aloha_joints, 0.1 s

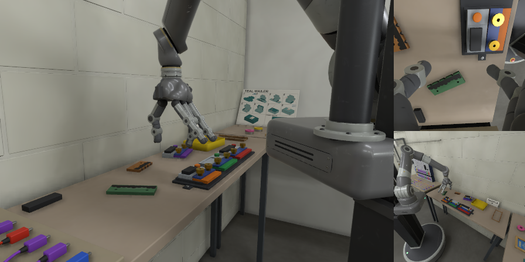R joints -97 41 -66 114 27 68 127, 397 336 933, -2 -2 -100, -74 -68 2, 94, tips 0 -60 176, 30 119 162, 0 58 178, -30 125 157. Torso joints 738. Base. Camera -370 463 1085, 95 -25 -17, -25 -97 1
[-1.691, 0.723, -1.159, 1.995, 0.470, 1.180, 2.208, 0.62, 0.000, -0.060, 0.176, 0.030, 0.119, 0.162, 0.000, 0.058, 0.178, -0.030, 0.125, 0.157, 0.738, 0.000, 0.000, 0.000]

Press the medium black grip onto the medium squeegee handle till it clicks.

[-1.691, 0.721, -1.159, 1.996, 0.470, 1.180, 2.208, 0.62, 0.000, -0.060, 0.176, 0.030, 0.124, 0.156, 0.000, 0.058, 0.178, -0.030, 0.124, 0.157, 0.738, 0.000, 0.000, 0.104]
